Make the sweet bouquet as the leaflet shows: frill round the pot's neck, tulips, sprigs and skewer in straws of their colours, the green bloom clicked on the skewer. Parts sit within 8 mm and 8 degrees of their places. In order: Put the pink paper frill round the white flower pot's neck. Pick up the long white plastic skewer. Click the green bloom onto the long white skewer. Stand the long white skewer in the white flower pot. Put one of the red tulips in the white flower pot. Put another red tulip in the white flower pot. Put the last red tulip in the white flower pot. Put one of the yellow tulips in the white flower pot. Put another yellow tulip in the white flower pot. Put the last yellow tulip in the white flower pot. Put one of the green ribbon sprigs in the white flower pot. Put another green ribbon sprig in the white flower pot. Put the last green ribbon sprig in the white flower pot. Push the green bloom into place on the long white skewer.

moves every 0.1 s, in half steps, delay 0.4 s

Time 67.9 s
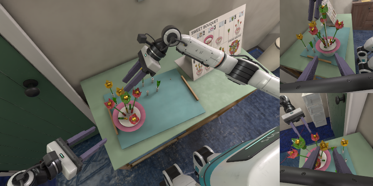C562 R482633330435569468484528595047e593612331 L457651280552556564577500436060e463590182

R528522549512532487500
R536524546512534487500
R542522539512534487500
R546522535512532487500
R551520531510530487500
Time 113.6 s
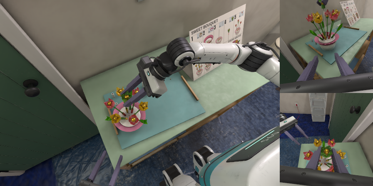C562 R482625307435574481471500596036e596599336 L469665263522544587597500475060e498609149

R499504498
R500502500
hold
hold
hold
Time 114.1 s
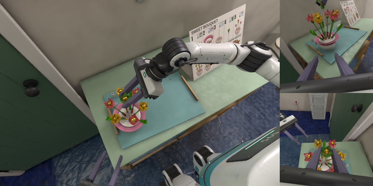C562 R481625306438577482471499596036e593596334 L469665263522544587597500475060e498609149

R503498501
R512484504
R527464509
R539444512
R546432514
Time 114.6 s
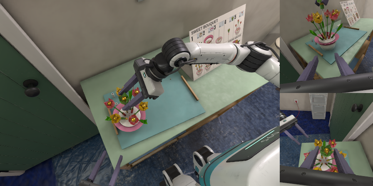C562 R481625306439577482471499596054e593596334 L469665263522544587597500475060e498609149

R549424515
R546422514
R537436511
R524458506
R512480504
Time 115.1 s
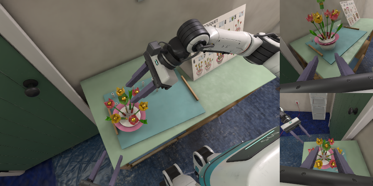C562 R491612309438577482471499596054e598591338 L469665263522544587597500475060e498609149

hold
hold
hold
hold
hold
